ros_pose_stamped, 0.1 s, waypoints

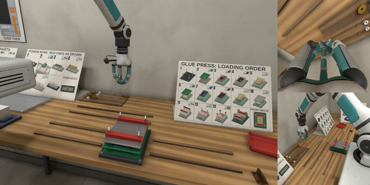R 612 -215 136, 1 0 -100, 100 3 1, 10, tips 0 -12 148, 12 -4 147, 8 11 147, -8 11 147, -12 -3 146. Base. Camera -199 -474 361, 93 19 -32, 21 -98 4
pose: {position: {x: 0.6120, y: -0.2153, z: 0.1361}, orientation: {x: 0.698, y: 0.716, z: 0.005, w: 0.002}}
gripper: {position: 0.0102}
thumb: {thumb_x: 0.0000, thumb_y: -0.0117, thumb_z: 0.1475}
index: {index_x: 0.0122, index_y: -0.0039, index_z: 0.1467}
middle: {middle_x: 0.0078, middle_y: 0.0113, middle_z: 0.1473}
ring: {ring_x: -0.0084, ring_y: 0.0110, ring_z: 0.1473}
little: {little_x: -0.0119, little_y: -0.0033, little_z: 0.1463}
base: {forward: 0.0000, left: 0.0000, turn_left: 0.000}

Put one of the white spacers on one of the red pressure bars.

pose: {position: {x: 0.5433, y: -0.2602, z: 0.1401}, orientation: {x: 0.693, y: 0.721, z: 0.001, w: -0.002}}
gripper: {position: 0.0000}
thumb: {thumb_x: 0.0000, thumb_y: 0.0012, thumb_z: 0.1405}
index: {index_x: -0.0020, index_y: 0.0027, index_z: 0.1377}
middle: {middle_x: -0.0028, middle_y: -0.0033, middle_z: 0.1372}
ring: {ring_x: 0.0025, ring_y: -0.0043, ring_z: 0.1365}
little: {little_x: 0.0025, little_y: 0.0002, little_z: 0.1371}
base: {forward: -0.0002, left: -0.0002, turn_left: 0.000}
